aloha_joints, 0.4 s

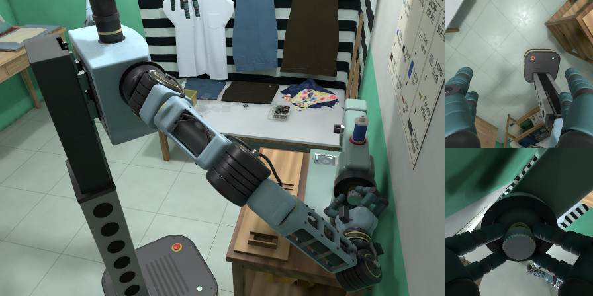R joints 50 80 -103 50 35 89 -86, 436 -523 206, 70 72 0, -52 50 -69, 29, tips 19 -22 109, 19 23 109, -19 23 109, -19 -22 109. L joints 158 59 -127 105 126 -107 130, 381 292 475, 0 0 -100, 0 -100 0, 112, tips 19 66 131, 19 -66 131, -19 -66 131, -19 66 131. Torso joints 721. Base. Camera -116 -927 819, 36 72 -59, 87 -48 -5
[2.764, 1.029, -2.210, 1.824, 2.207, -1.860, 2.268, 1.00, 0.019, 0.066, 0.131, 0.019, -0.066, 0.131, -0.019, -0.066, 0.131, -0.019, 0.066, 0.131, 0.881, 1.398, -1.793, 0.867, 0.616, 1.555, -1.495, 0.26, 0.019, -0.022, 0.109, 0.019, 0.023, 0.109, -0.019, 0.023, 0.109, -0.019, -0.022, 0.109, 0.721, 0.000, 0.000, 0.000]

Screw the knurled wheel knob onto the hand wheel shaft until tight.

[2.763, 1.029, -2.210, 1.824, 2.207, -1.860, 2.268, 1.00, 0.019, 0.066, 0.131, 0.019, -0.066, 0.131, -0.019, -0.066, 0.131, -0.019, 0.066, 0.131, 0.878, 1.399, -1.790, 0.869, 0.615, 1.554, -1.519, 0.18, 0.019, -0.017, 0.109, 0.019, 0.018, 0.109, -0.019, 0.018, 0.109, -0.019, -0.017, 0.109, 0.721, 0.000, 0.000, 0.000]
